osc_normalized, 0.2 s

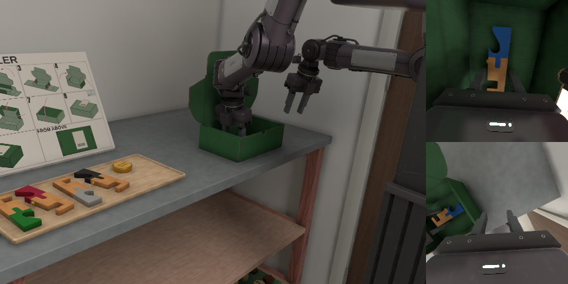R 442 -234 115, 24 0 -97, -26 -96 -7, 44. L 482 -13 19, 3 -18 -98, -99 -16 0, 50. Base. Camera -387 810 422, 72 -61 -32, -62 -78 8

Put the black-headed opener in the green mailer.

[0.000, 0.000, 0.000, 0.000, 0.000, 0.000, 0.20, 0.000, -0.005, 0.038, 0.000, 0.000, 0.000, 0.09, 0.000, 0.000, 0.000]
